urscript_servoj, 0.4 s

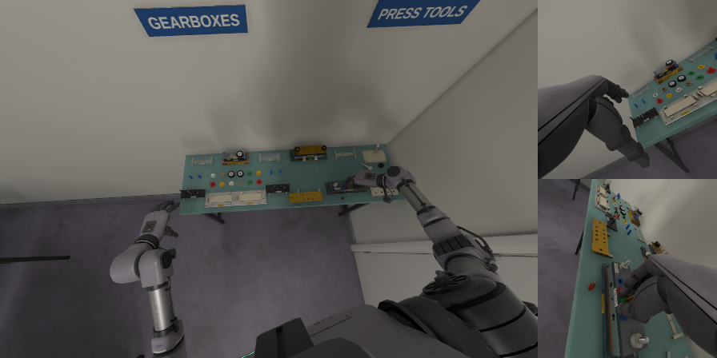R joints -10 47 72 93 -51 -80, 345 -517 68, 6 2 -100, 73 68 5, 14, tips 15 31 124, 22 59 125, 5 61 125, -12 42 58, -28 39 53. L joints -14 14 123 22 -59 -7, 436 276 231, 21 -9 -97, -94 24 -23, 96, tips 15 12 123, 26 -105 124, 5 -106 125, -16 -106 122, -40 -102 103. Torso joints 646. Base. Camera 212 -19 933, 34 -13 -93, -35 -94 0
servoj([-0.1758, 0.8126, 1.2640, 1.6222, -0.8958, -1.3934]) # right
rq_move(218) # right
set_thumb([0.015, 0.031, 0.124]) # right
set_index([0.022, 0.059, 0.125]) # right
set_middle([0.005, 0.061, 0.125]) # right
set_ring([-0.012, 0.042, 0.058]) # right
set_little([-0.028, 0.039, 0.053]) # right
servoj([-0.2464, 0.2476, 2.1497, 0.3825, -1.0213, -0.1167]) # left
rq_move(0) # left
set_thumb([0.015, 0.012, 0.123]) # left
set_index([0.026, -0.105, 0.124]) # left
set_middle([0.005, -0.106, 0.125]) # left
set_ring([-0.016, -0.106, 0.122]) # left
set_little([-0.040, -0.102, 0.103]) # left
set_torso([0.646])
set_base([0.000, 0.000, 0.0000])

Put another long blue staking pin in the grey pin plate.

servoj([-0.2553, 0.8955, 1.3888, 1.6591, -0.8526, -1.3028]) # right
rq_move(214) # right
set_index([0.021, 0.061, 0.125]) # right
set_ring([-0.012, 0.040, 0.065]) # right
set_little([-0.027, 0.038, 0.059]) # right
servoj([-0.2463, 0.2488, 2.1497, 0.3830, -1.0212, -0.1160]) # left
